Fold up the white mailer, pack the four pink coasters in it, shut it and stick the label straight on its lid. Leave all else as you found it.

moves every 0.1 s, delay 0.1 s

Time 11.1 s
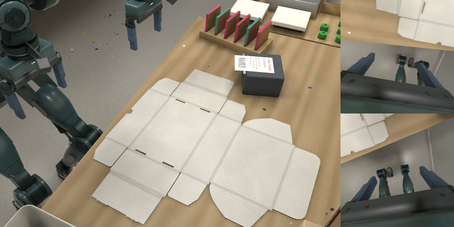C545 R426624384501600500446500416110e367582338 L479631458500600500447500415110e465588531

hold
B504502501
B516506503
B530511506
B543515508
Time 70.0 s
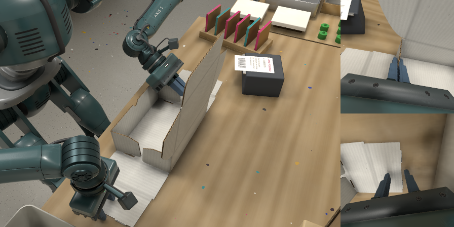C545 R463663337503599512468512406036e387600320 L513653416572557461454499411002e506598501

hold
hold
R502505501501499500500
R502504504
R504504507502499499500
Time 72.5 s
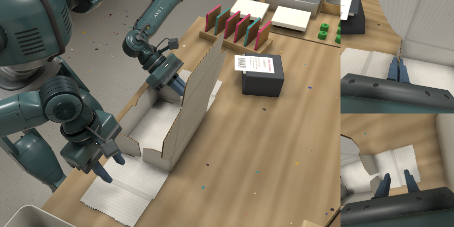C545 R470640349528596501451515414036e385593320 L513653416572557461454499411002e506598500

R519478535500496503500e534482512
R513488523501497502500
R505497507
hold
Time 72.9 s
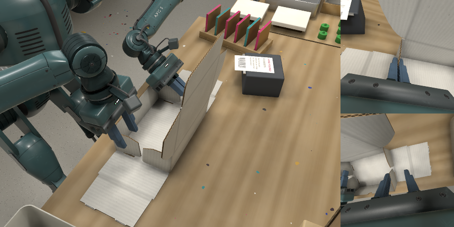C545 R476630362524597501454512412036e397586325 L513653416572557461454499411002e506598500

hold
hold
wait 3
R501501498
hold
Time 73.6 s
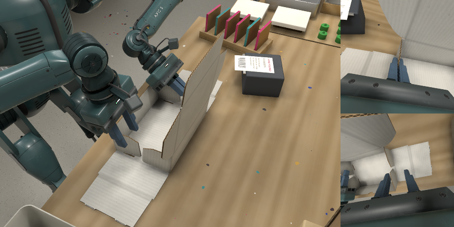C545 R476630362524597502454513412036e397587325 L513653416572557461454499411002e506598500

hold
hold
R495509488501498503500
R488517476502495505500
R481525464503493508500
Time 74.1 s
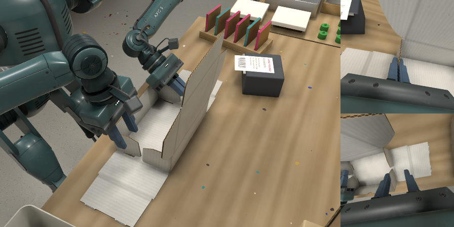C545 R475631360522597503455513412036e396587324 L513653416572557461454499411002e506598500

R477529458504491509500
R477535458504491509500
R480539464503493508500
R489543478502495506500e494513498
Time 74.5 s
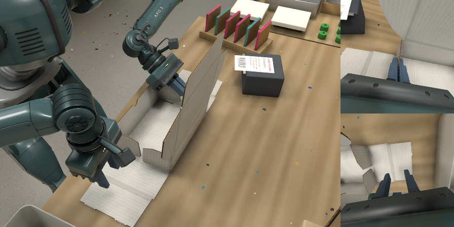C545 R466644343510599510465513407036e387595321 L513653416572557461454499411002e506598501

R497544491e498512499
R500537498
R501525500
R503513503500499500500
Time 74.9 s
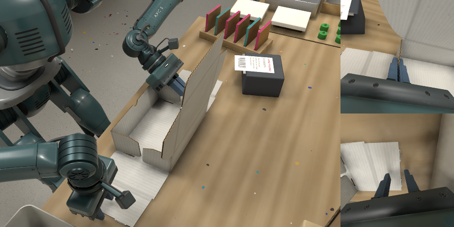C545 R462661337504599512468512406036e386601320 L513653416572557461454499411002e506598500

R504504506
R506504509502499499500
R507504511503499498500
R505504509503499499500
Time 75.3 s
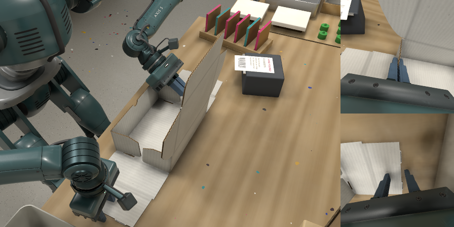C545 R463664338504599511469512406038e387602320 L513653416572557461454499411002e506598500

hold
R503504505
hold
R503504504503499499500
R503502504504499499500
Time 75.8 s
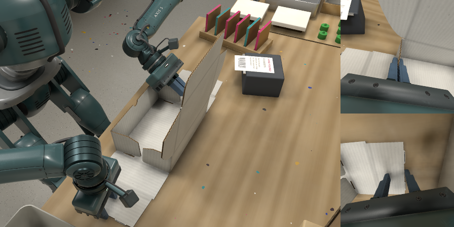C545 R464664339505599512469513406038e387602320 L513653416572557461454499411002e506598501

R503501504505499497500
R503499504505500491500
R503497505504501486500
R503498505503500489500
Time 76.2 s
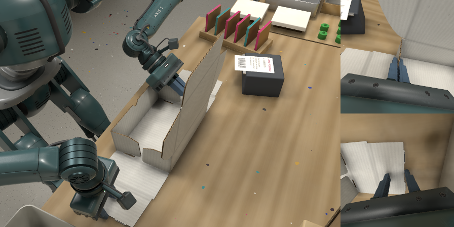C545 R464663339510598515470518406038e384602320 L513653416572557461454499411002e506598501

hold
hold
hold
R503497504500501492500
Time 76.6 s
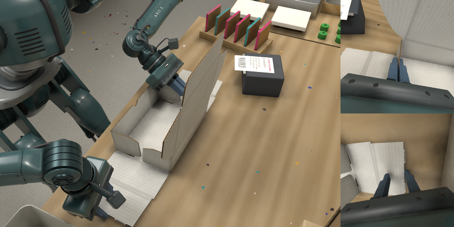C545 R464663339519597516471522407038e379603319 L513653416572557461454499411002e506598501

R504495505499503487500
R503495505500502490500
hold
hold
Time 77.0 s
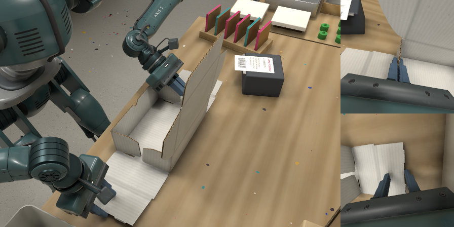C545 R464661339531594514470523407038e373604319 L513653416572557461454499411002e506598501

hold
R504499505503507499500
R506497505505514499500
R506495505505514500500
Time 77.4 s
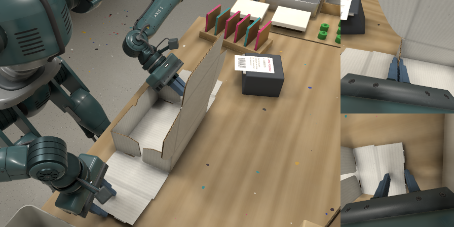C545 R464661339533594513466524409038e372604319 L513653416572557461454499411002e506598501

R506493505505512500500
R505494505504507500500
hold
hold
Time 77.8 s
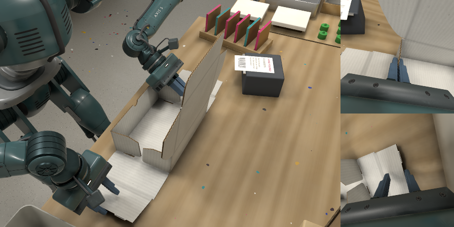C545 R465659339534593511451528418038e372603319 L513653416572557461454499411002e506598501

hold
R504495506501500500500
R504490507500500500500
R505486508499499500500
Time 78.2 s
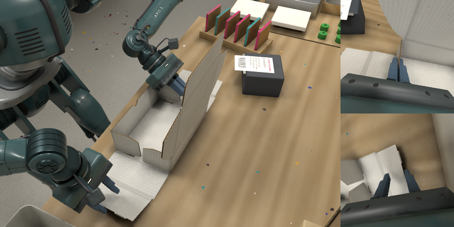C545 R465657340533594510450527418038e373603319 L513653416572557461454499411002e506598501

R505487508498499501500e506492500
R504492506e504494500
Re501497500
hold
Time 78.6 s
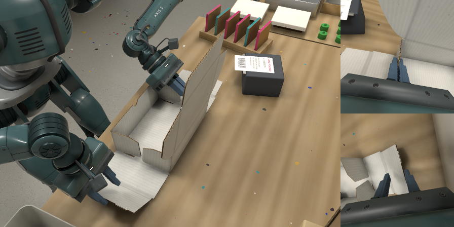C545 R466652341532594508450524416037e375600319 L513653416572557461454499411002e506598500

hold
R504494506500500500500
R505488509499500501500
R507483511499499501500
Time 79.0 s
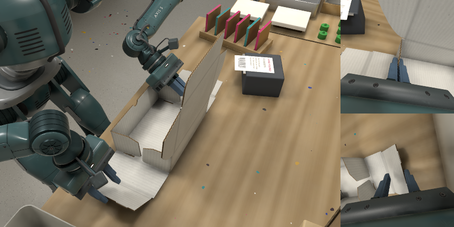C545 R466651342532594507450523416037e375599319 L513653416572557461454499411002e506598501

R508481513499499501500
R509478515499499502500
R510477517499499502500
R512476520498499502500
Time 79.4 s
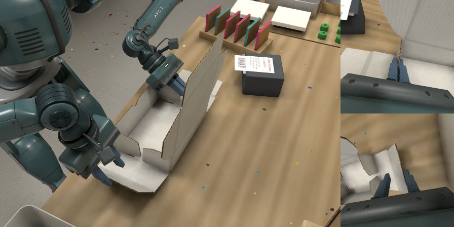C545 R469642348529595505451520415037e381596320 L513653416572557461454499411002e506598500

R514476524498499502500
R516479528498498503500
R515483529498496504500
R510491519498497503500e520488508
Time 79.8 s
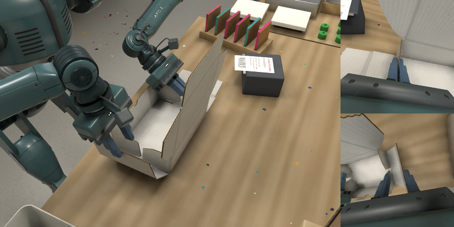C545 R474632359525597502453514413036e392590323 L513653416572557461454499411002e506598500

hold
hold
R501501499
R503501503
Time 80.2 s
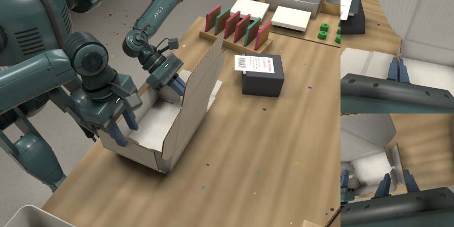C545 R476630362524597501454512412036e398587325 L513653416572557461454499411002e506598500

R512499519501498502500
R521498536501496502500
R526501536502496495500
R526505526502497488500
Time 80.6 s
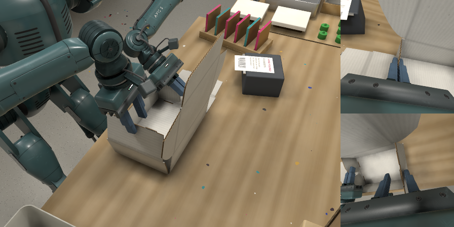C545 R482629373523597503457513410036e406586328 L513653416572557461454499411002e506598500

R522512521497499487500
R517520520492501490500
R514527518490502491500e519500512
R511531513489503492500
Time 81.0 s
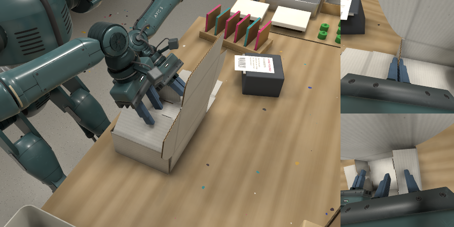C545 R490636383539592497460513409036e413587332 L513653416572557461454499411002e506598500

R508531508487505493500
R506531503485506496500
R503529497485508499500
R501527492486509501500
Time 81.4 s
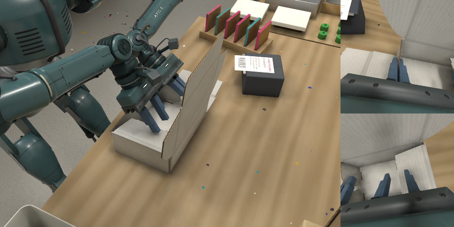C545 R493648386546585474454498411036e422588339 L513653416572557462454499411002e506598500

R498523489487508502500
R496519487488507502500
R495515485489508502500
R495512484489509501500 L501513500
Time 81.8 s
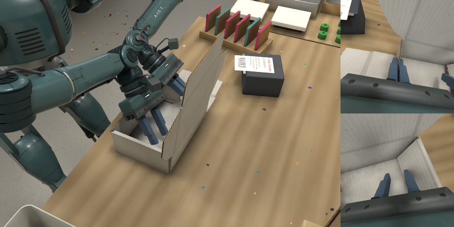C545 R491657381541578452444480420036e430590346 L513653416573557462454499411002e506598500

R494509483492507502500 L502513502
R493506482495505503500 L503513504
R492504482 L504513506
R492504481 L505513509
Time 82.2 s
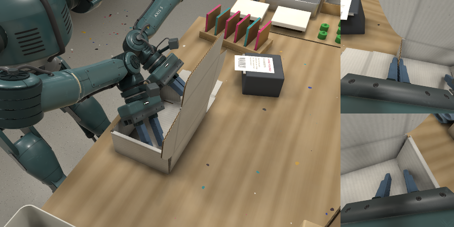C545 R489659376536573442438471427033e433592349 L513653417572557461453498412002e506598501

R492504480 L506513510
R493504481 L507513511
Le500503502
R495504486498503502500
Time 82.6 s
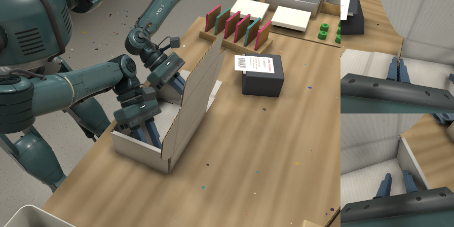C545 R488659373537573442439472426031e430591346 L513653418571557458451498413004e506598504

hold
hold
hold
hold
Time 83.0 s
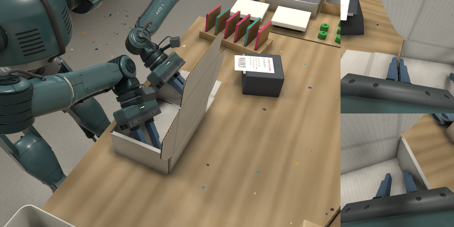C545 R487659373537573442439472426031e430591346 L513653418570557457450498414005e506597505

R497502490502499499500
R497500493506496495500 L506512506
R498498494507494493500 L505512505
R498498496507494493500 L505512505
